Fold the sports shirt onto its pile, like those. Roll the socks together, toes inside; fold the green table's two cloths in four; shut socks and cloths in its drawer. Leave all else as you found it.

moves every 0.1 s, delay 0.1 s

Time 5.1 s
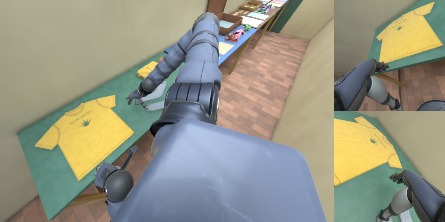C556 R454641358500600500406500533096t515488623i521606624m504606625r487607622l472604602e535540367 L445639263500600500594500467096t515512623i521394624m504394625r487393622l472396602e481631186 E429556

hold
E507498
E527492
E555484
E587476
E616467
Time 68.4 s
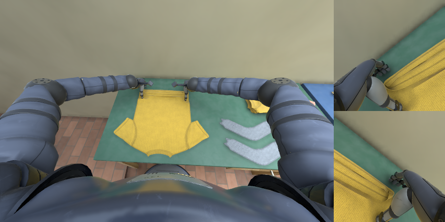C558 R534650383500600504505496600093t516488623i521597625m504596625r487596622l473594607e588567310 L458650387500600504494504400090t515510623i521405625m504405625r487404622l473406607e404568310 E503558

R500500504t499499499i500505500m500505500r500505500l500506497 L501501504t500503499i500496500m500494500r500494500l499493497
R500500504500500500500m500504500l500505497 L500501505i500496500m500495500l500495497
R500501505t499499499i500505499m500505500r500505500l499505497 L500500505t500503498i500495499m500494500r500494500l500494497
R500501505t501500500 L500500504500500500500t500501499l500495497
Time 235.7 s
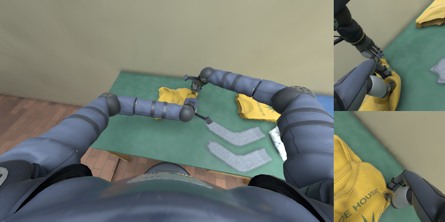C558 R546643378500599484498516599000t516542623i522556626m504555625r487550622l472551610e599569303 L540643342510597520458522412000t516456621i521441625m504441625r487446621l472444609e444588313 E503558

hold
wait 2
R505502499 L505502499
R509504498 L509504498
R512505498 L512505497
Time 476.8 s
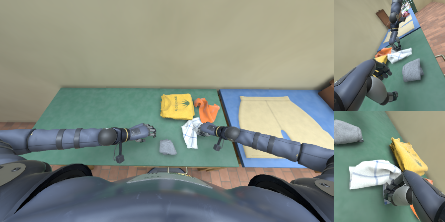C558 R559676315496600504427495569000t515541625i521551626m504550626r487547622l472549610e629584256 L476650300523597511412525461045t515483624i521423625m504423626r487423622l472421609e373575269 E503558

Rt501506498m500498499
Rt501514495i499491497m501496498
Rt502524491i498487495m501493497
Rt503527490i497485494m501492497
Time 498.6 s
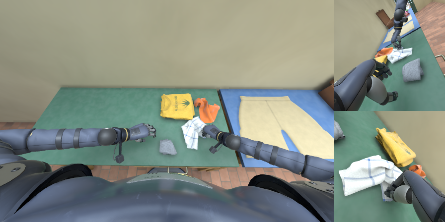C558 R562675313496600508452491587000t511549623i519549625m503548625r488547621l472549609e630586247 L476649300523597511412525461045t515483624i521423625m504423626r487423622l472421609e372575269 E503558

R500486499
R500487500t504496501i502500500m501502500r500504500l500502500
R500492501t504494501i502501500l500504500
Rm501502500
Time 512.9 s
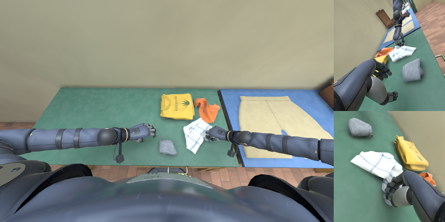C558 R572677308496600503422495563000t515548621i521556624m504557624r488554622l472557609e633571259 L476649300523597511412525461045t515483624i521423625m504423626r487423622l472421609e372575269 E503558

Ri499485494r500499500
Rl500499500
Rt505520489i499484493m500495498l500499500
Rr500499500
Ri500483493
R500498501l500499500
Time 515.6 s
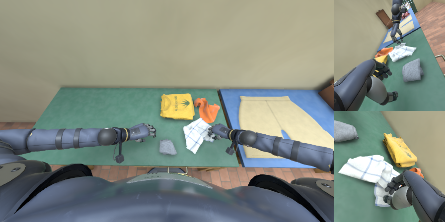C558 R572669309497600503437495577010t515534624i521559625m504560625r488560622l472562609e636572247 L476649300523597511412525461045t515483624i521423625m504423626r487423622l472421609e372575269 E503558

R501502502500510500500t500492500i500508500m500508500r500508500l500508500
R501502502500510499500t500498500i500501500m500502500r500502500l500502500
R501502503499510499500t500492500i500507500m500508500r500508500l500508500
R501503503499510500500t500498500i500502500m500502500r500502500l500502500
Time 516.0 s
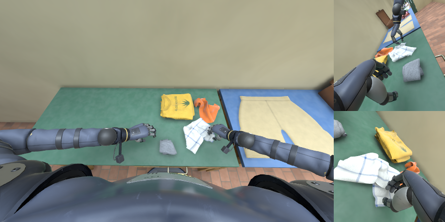C558 R573670310497600503450496586022t515529624i521565625m504565625r488566622l472568610e635576244 L476649300523597511412525461045t515483624i521423625m504423626r487423622l472421609e372575269 E503558

R501502503500510500500t500493500i500508500m500507500r500507500l500507500
R501502502500510499500t500499500i500502500m500501500r500501500l500501500
R501502502500511499500t500493500i500507500m500507500r500507500l500507500
R501502502499511500500t500498500i500501500m500501500r500501500l500502500
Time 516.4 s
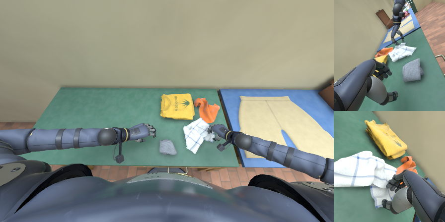C558 R573671311498600503463497593032t515524624i521571625m504571625r487571622l472573610e633580242 L476649300523597511412525461045t515483624i521423625m504423626r487423622l472421609e372575269 E503558

R500503502499510500500t500492500i500507500m500507500r500507500l500507500
R500502502500510499500t500498500i500501500m500501500r500501500l500501500
R501503502500510499500t500492500i500507500m500507500r500507500l500507500
R501502503499510500500t500495500
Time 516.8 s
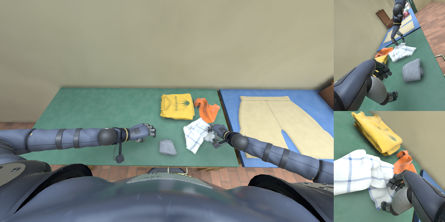C558 R574672312499600502478498598043t515518624i521576626m504576625r487576622l472578610e632583241 L476649300523597511412525461045t515483624i521423625m504423626r487423622l472421609e372575269 E503558

R501502501499507500500
hold
hold
R502503500500506500500
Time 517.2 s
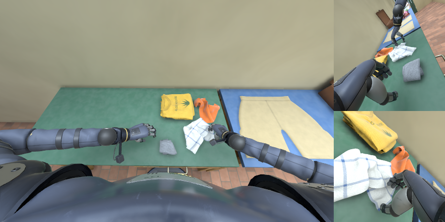C558 R574672313499600501488499599052t515513624i521580625m504580625r487581622l472583610e631586241 L476649300523597511412525461045t515483624i521423625m504423626r487423622l472421609e372575269 E503558

R503507500500511500500
R504509499500514500500
R504508500500513500500
R502506500500508500500
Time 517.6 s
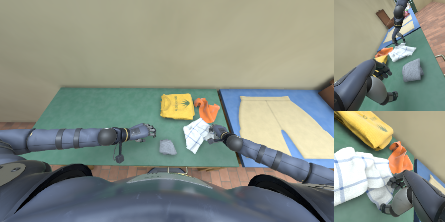C558 R575675313500600501502499600052t515513624i521580625m504580625r487581622l472583610e629589240 L476649300523597511412525461045t515483624i521423625m504423626r487423622l472421609e372575269 E503558

R501504501500503499500
R500503500
R500503500
hold
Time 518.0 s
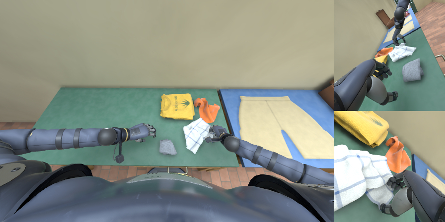C558 R576677313500600501509499600052t515513624i521580625m504580625r487581622l472583610e627592239 L476649300523597511412525461045t515483624i521423625m504423626r487423622l472421609e372575269 E503558

R500502499
Rt501500500
hold
Rt501502500i500499500r500497500l501498499
Rt501507500i500497500m500498500r500494500l501494499
Rt501512499i500495499m500497499
Rt501517498i500492499m500495499
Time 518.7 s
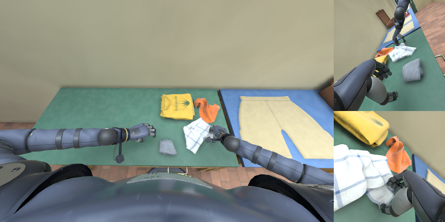C558 R576677313500600501509499600049t515515624i521579625m504580625r487577622l473579609e627592239 L476649300523597511412525461045t515483624i521423625m504423626r487423622l472421609e373575270 E503558

Rt501517497i500491499m500495499r500497500l500497500
Rt501514497i500492499m500494499r500496500l500496500
R500501500501500500500i500493499m500494500r500494500l500494500
Rt500503500i500496500r500494500l500494500
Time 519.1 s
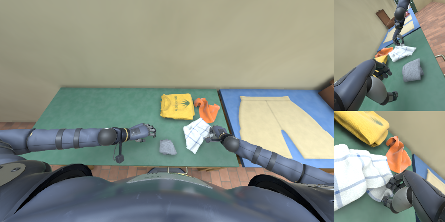C558 R576677313500600501509499600022t516534621i521569624m504573624r487573622l473575609e627592239 L476649300523597511412525461045t515483624i521423625m504423626r487423622l472421609e372575269 E503558

Rt500498501r500495500l500495500
Rt499496502i500500501m500498501r500496500l500496500
Rr500497500l500497500e501498503
Rt500497501
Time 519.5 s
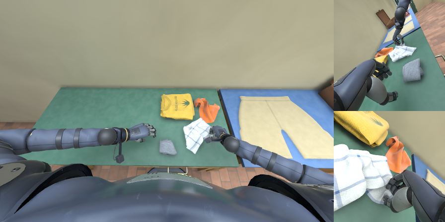C558 R576677313500600502509498600020t516533622i521566625m504570625r487566622l473569609e627592239 L476649300523597511412525461045t515483624i521423625m504423626r487423622l472421609e373575270 E503558

Rt500500501i500499500m500498500r500498500l500498500
Rt500504500i500497500m500497500r500498500l500498500
R500501499501500500500t500506499i500496499
Rt501511497i500493498m500495499r500498500l500498500
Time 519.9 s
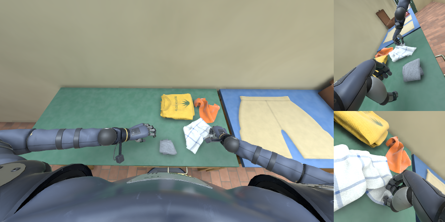C558 R576677313500600502509498600017t515534623i521565625m504567625r488564622l473566609e627592240 L476649300523597511412525461045t515483624i521423625m504423626r487423622l472421609e373575269 E503558

Rt501510497i500493498m500495499r500497500l500497500
hold
Rt500504499i500497500m500497500r500497500l500497500
Rt500503499i500497500m500498500
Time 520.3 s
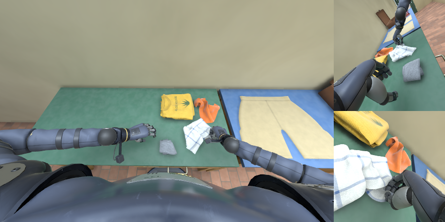C558 R576677313500600503509497600002t516544620i521559623m504562624r488561622l473563609e627592239 L476649300523597511412525461045t515483624i521423625m504423626r487423622l472421609e372575269 E503558

Rt500504499m500498500r500498500l500498500
Ri499496499m500498500r500498500l500498500
Rt500502500
Rt500500501i500498500r500498500l500498500
Rt500498501i500499500
Rt500496501i500500501m500499500
Rr500499500l500499500
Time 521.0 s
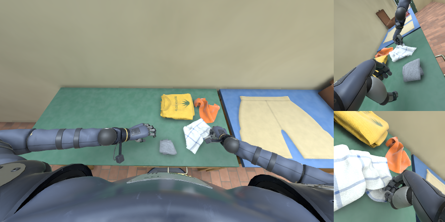C558 R576677313500600503509497600002t516543622i521558624m504561624r488557622l472559609e627592239 L476649300523597511412525461045t515483624i521423625m504423626r487423622l472421609e373575269 E503558

Rt499496502i500501501m500500501
Rr500499500
Rt500497501l500499500
Rt500498501m500499500r500498500l500498500
Rr500499500l500499500
Rt500497501r500502500l500502500
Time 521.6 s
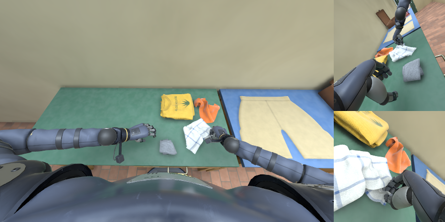C558 R576677313500600503509497600005t515539623i521558625m504560625r488555622l472557609e627592239 L476649300523597511412525461045t515483624i521423625m504423626r487423622l472421609e373575269 E503558

Rt500499500i500499500r500499500l500499500
Rt500504499i500497499m500498500
Rt501509497i500494498m500497499
hold
R500500500t501509497i500495499
Rm501498499
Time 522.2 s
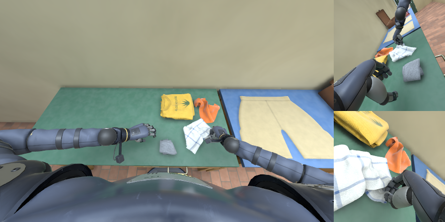C558 R576677313500600503509497600001t516542623i521556625m504558625r488554622l472556609e627592239 L476649300523597511412525461045t515483624i521423625m504423626r487423622l472421609e373575269 E503558

Ri500495498
Rt500509497i500494498m500497499r500499500l500499500
Rm500497499
Ri499494498
hold
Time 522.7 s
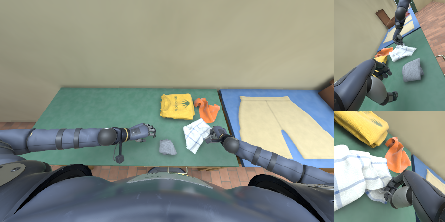C558 R576677313500600503509497600000t516542623i521557625m504558624r488554622l472555609e627592239 L476649300523597511412525461045t515483624i521423625m504423626r487423622l472421609e372575269 E503558

Ri499493498
hold
R500497500
R500490500r500499500l500499500
R501484500m500497499
R500482500
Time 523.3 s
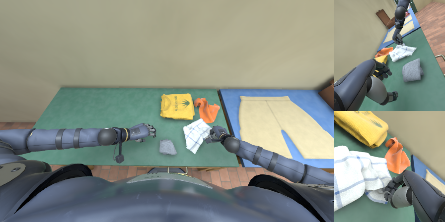C558 R576675313500600503509497600000t516542623i521557625m504557624r488553622l472555609e628591239 L476649300523597511412525461045t515483624i521423625m504423626r487423622l472421609e372575269 E503558

R500482500
R500483500t501510496
R500483500
R500483500
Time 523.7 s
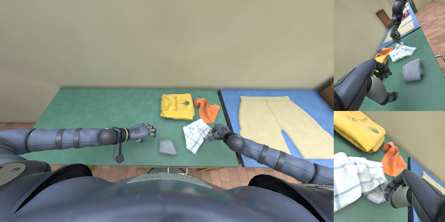C558 R576668313501600503509497600000t516542623i521557625m504557624r488552622l472554609e630587239 L476649300523597511412525461045t515483624i521423625m504423626r487423622l472421609e373575269 E503558

R500487500
R500494500
hold
hold
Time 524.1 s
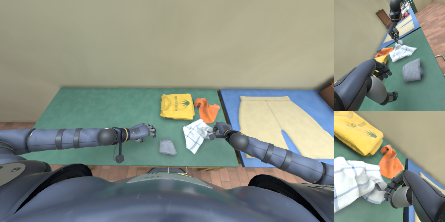C558 R576663313500600503509497600000t516542623i521557625m504557624r488552622l472554609e632584239 L476649300523597511412525461045t515483624i521423625m504423626r487423622l472421609e372575269 E503558

R498487502501494500500
R496475504502488500500
R496469505502486500500
R496470505501487501500
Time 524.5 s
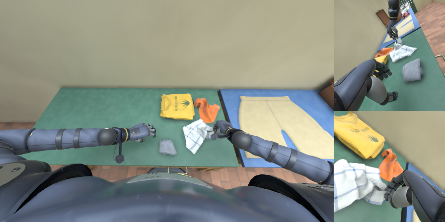C558 R575657314500600505501495600000t516542623i521557625m504557624r488552622l472554609e633580240 L476649300523597511412525461045t515483624i521423625m504423626r487423622l472421609e372575269 E503558

R496469505501487501500
R496470505501486501500
R496470505501486500500
R495470505501486500500
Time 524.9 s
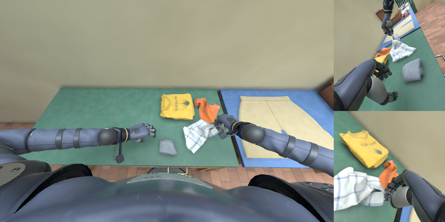C558 R573644316499600506481494598000t516542623i521557625m504557624r488552622l472554609e637569240 L476649300523597511412525461045t515483624i521423625m504423626r487423622l472421609e372575269 E503558

R495470505502487501500
R496469505502487501500
R497467504502490501500
R497465503503493502500
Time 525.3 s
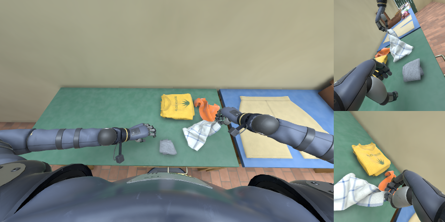C558 R571631318497600508462491592000t516542623i521557625m504557624r488552622l472554609e639561240 L476649300523597511412525461045t515483624i521423625m504423626r487423622l472421609e372575269 E503558

R496464503504494503500
R496464503504494503500
R496464503504494504500
R496464503504494503500
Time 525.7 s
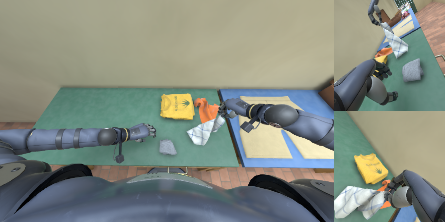C558 R569616320493599513453485587000t516542623i521557625m504557624r488552622l472554609e640553238 L476649300523597511412525461045t515483624i521423625m504423626r487423622l472421609e372575269 E503558

R496464503504494503500
R496464503504494503500
R497464503504494503500
R496464503504494503500
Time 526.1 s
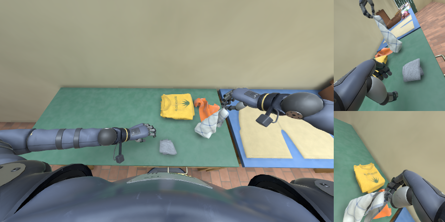C558 R568600321487598518446478582000t516542623i521557625m504557624r488552622l472554609e640546234 L476649300523597511412525461045t515483624i521423625m504423626r487423622l472421609e372575269 E503558

R496464504504495503500
R496464504504494503500
R497464503504494503500
R497464503504494504500
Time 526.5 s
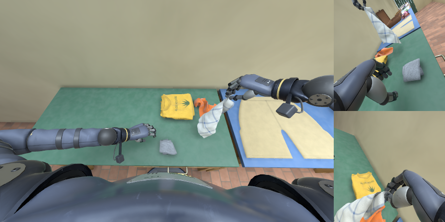C558 R566585323481596523441471575000t516542623i521557625m504557624r488552622l472554609e640543233 L476649300523597511412525461045t515483624i521423625m504423626r487423622l472421609e372575269 E503558

R496464503504494504500
R496466503504495503500
R498479502
R499493501501499501500
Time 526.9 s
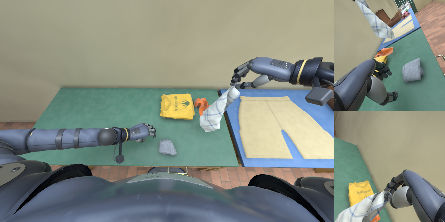C558 R564569324475593526436463568000t516542623i521557625m504556624r488552622l472554609e640544233 L476649300523597511412525461045t515483624i521423625m504423626r487423622l472421609e372575269 E503558

hold
hold
hold
hold
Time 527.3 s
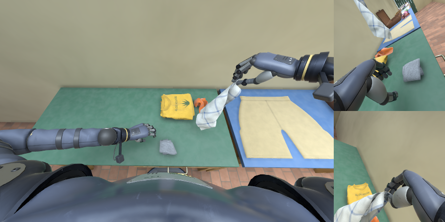C558 R564568324474593527436462567000t516542623i521557625m504556624r488552622l472554609e640544234 L476649300523597511412525461045t515483624i521423625m504423626r487423622l472421609e372575269 E503558

hold
hold
hold
hold
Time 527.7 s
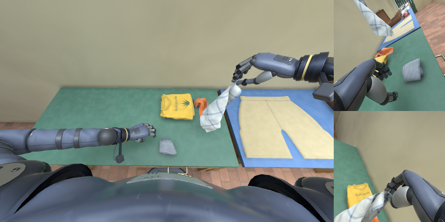C558 R564568324474593527436462567000t516542623i521557625m504556624r488552622l472554609e640544233 L476649300523597511412525461045t515483624i521423625m504423626r487423622l472421609e372575269 E503558

hold
hold
hold
hold
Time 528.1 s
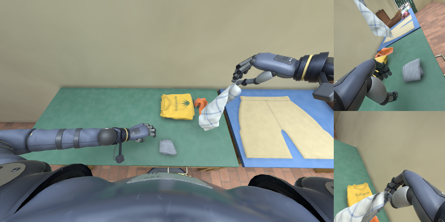C558 R564568324474593527436462567000t516542623i521557625m504556624r488552622l472554609e640544234 L476649300523597511412525461045t515483624i521423625m504423626r487423622l472421609e372575269 E503558

hold
hold
hold
hold
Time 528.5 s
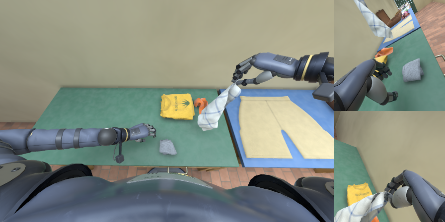C558 R564568324474593527436462567000t516542623i521557625m504556624r488552622l472554609e640544234 L476649300523597511412525461045t515483624i521423625m504423626r487423622l472421609e372575269 E503558

hold
hold
hold
hold
